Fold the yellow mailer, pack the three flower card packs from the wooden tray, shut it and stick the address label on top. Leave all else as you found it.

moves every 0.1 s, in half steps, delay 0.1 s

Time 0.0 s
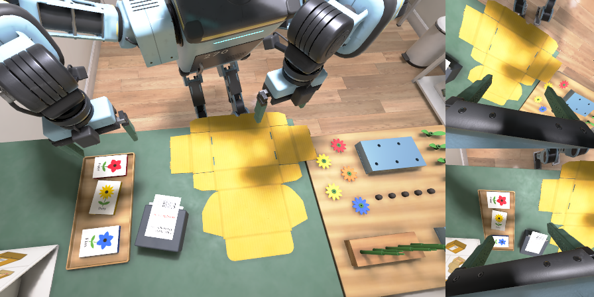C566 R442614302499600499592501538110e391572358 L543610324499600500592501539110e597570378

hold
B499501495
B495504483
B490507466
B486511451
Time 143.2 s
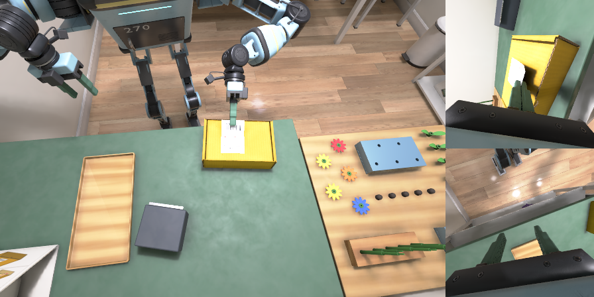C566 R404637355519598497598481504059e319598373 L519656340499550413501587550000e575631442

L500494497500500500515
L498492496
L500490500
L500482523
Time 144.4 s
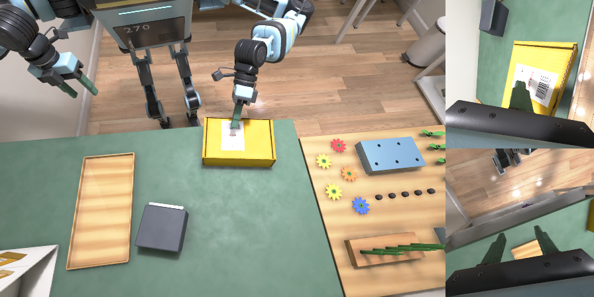C566 R404637355519598497598481504059e319598373 L519649332481574436501566576000e572621430

L500544444512506507500e468508453
L500544490
L501534508
L502508507500498500500
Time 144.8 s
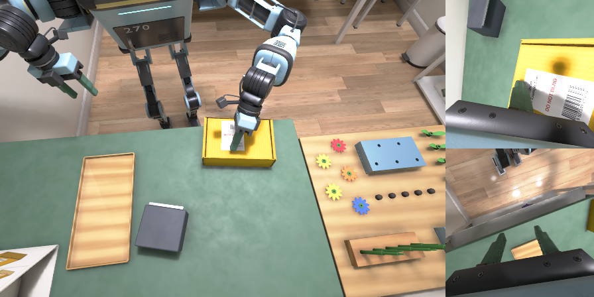C566 R404637354519598497598481504059e319598373 L518658319473579445501557582000e565623420

L502484514
L502462524
L500468546
L499498560
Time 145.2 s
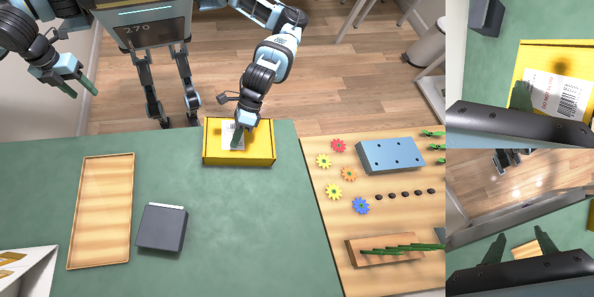C566 R404637354519598497598481504059e319598373 L519654322474579445501557582000e567622422

L502530540
L501542508
L498532496
L498506499
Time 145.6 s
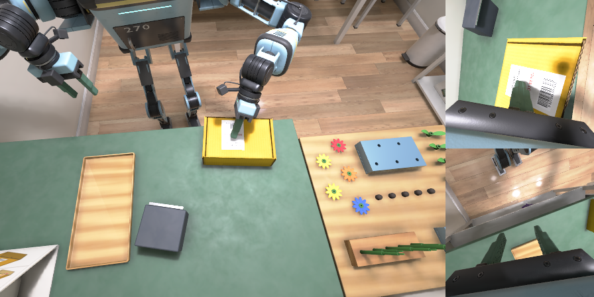C566 R404637355519598497598481504059e319598373 L519658330474579445501557582000e570623428

L498482509
L498460522
L501468544
L500496558
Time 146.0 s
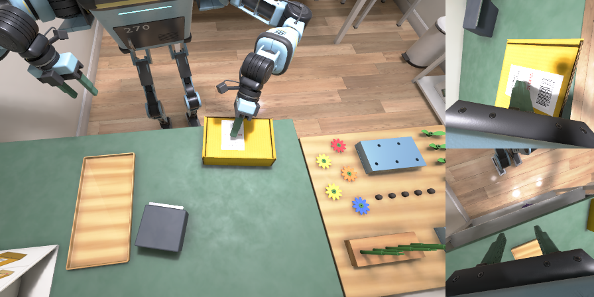C566 R404637354519598497598481504059e319598373 L519654331474579445501557582000e571622429

L501530538e516504535
L499542507
L498532496
L498508499
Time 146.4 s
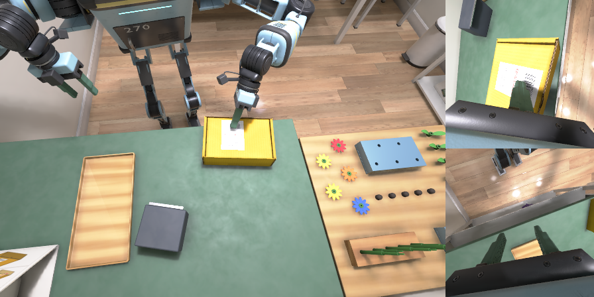C566 R404637355519598497598481504059e319598373 L519658339474579445501557582000e574622435

L501484508
L498460522500500500518
L493442548497500500500
L490440575496500499534
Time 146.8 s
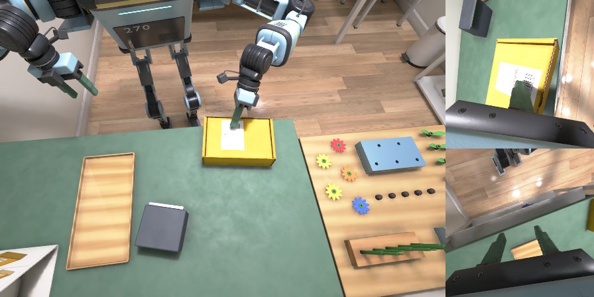C566 R404637354519598497598481504059e319598373 L519655341474579445501558582005e575621436

L487442591493500499500
L485444597492500501528
L483444601493500499500
L483448593493502499500e512470573
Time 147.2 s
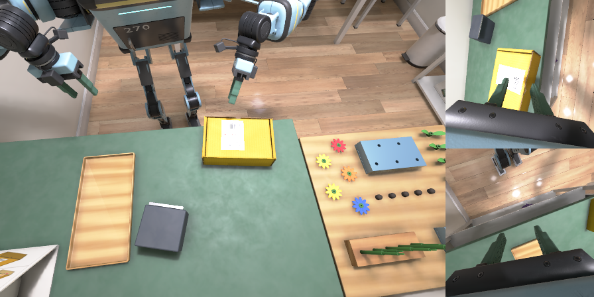C566 R404637355519598497598481504059e319598373 L516642359474576441500562579053e580616450

L489468560e508476552
hold
hold
L500500497
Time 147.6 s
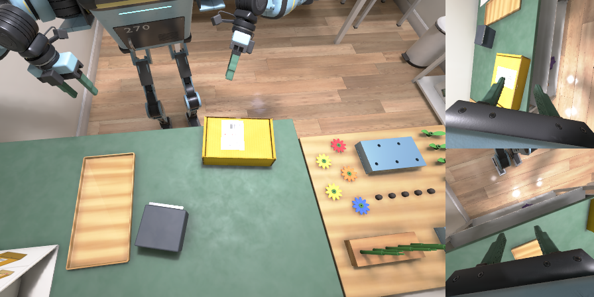C566 R404637355519598497598481504059e319598373 L514634372473574438501565576060e581612460

hold
hold
hold
hold
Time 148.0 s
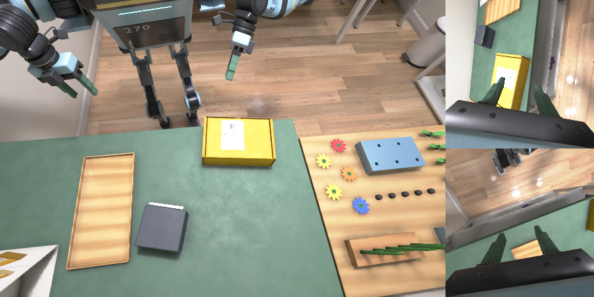C566 R404637355519598497598481504059e319598373 L514634372473574438501564577060e581612460

hold
hold
hold
hold
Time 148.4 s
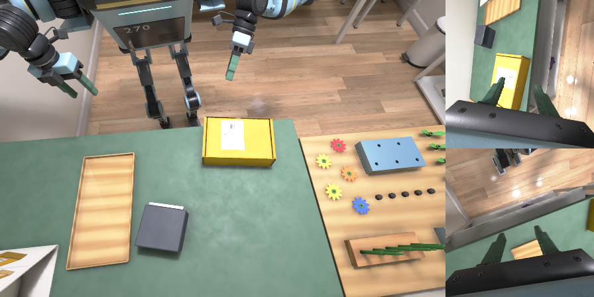C566 R404637355519598497598481504059e319598373 L514634372473574438501564577060e581612460

hold
hold
hold
hold
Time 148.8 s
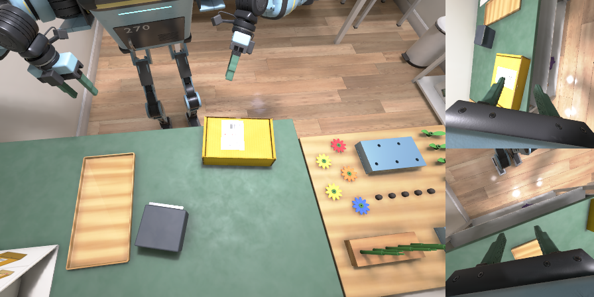C566 R404637355519598497598481504059e319598373 L514634372473574438501564577060e581612460

done
